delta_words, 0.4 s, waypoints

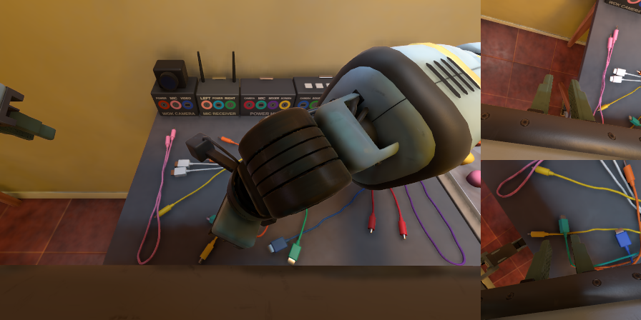R -26 331 115, -33 94 12, 35 0 94, 30. L -348 243 226, 0 94 35, 100 -1 1, 25. Base. Head 0 55. Camera 429, 0 82 57, 100 0 0

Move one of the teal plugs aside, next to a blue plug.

R left 8 down 30 away 7 tipright 1 L right 0 E500500
